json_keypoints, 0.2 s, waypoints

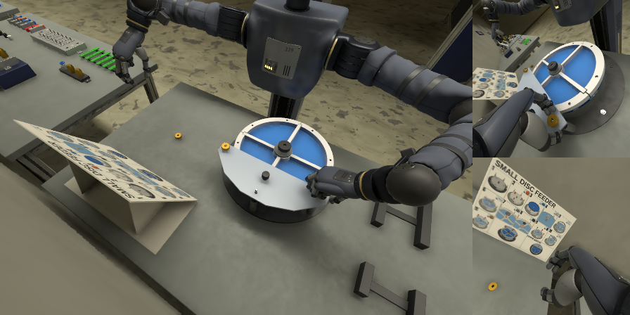R 439 -349 243, 0 0 -100, 98 -20 0, 36, tips 15 21 124, 24 72 125, 6 72 125, -10 40 66, -22 39 60. L 464 302 131, -1 1 -100, 22 97 0, 36, tips 16 -21 124, 24 -72 125, 7 -72 125, -10 -40 65, -21 -40 58. Base. Camera 815 230 641, -52 -30 -80, -51 86 1
{"right": {"points": [439.3, -349.7, 362.7, 411.9, -343.8, 242.7, 466.5, -354.8, 242.6], "thumb": [14.7, 21.4, 124.3], "index": [24.1, 72.0, 124.9], "middle": [6.4, 72.3, 125.0], "ring": [-9.8, 40.0, 65.9], "little": [-21.5, 38.7, 60.0]}, "left": {"points": [464.4, 301.2, 250.5, 470.0, 329.3, 130.7, 457.5, 274.6, 130.4], "thumb": [15.7, -21.0, 123.8], "index": [23.6, -72.1, 125.3], "middle": [6.7, -72.2, 125.2], "ring": [-10.1, -40.0, 65.3], "little": [-21.3, -40.0, 58.5]}, "base": [0.0, 0.0, 0.000]}

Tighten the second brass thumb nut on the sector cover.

{"right": {"points": [439.9, -349.7, 361.9, 412.7, -344.8, 242.0, 466.7, -354.8, 241.9], "thumb": [13.9, 21.5, 124.4], "middle": [5.7, 72.2, 125.0], "ring": [-9.9, 40.8, 64.5], "little": [-21.3, 38.6, 60.0]}, "left": {"points": [462.8, 301.3, 250.6, 447.3, 323.9, 130.6, 477.7, 278.3, 130.6], "thumb": [15.6, -21.0, 123.9], "index": [23.5, -71.6, 125.3], "middle": [6.7, -72.1, 125.2], "ring": [-10.2, -40.1, 65.5], "little": [-21.3, -38.9, 59.5]}, "base": [-0.2, 0.0, 0.001]}
